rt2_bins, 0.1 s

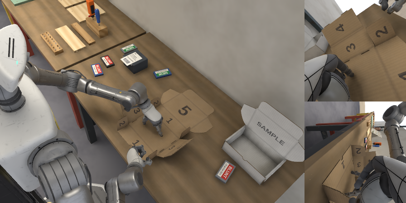R 415 -146 86, 79 1 -62, 1 100 3, 11, tips 17 32 122, 18 70 124, 7 47 80, -11 43 72. L 557 -13 16, 0 0 -100, -28 96 0, 68, tips 9 6 134, 16 -108 135, 7 -47 80, -11 -43 71. Base. Camera 61 -603 1176, 41 49 -77, 79 -61 3

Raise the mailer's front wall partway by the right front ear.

0 128 128 127 128 128 128 229 128 128 128 128 128 128 128 128 128 128 128 128 128 128 128 128 128 128 91 128 128 128 128 128 128 128 128 128 128 128 128 128 128 128
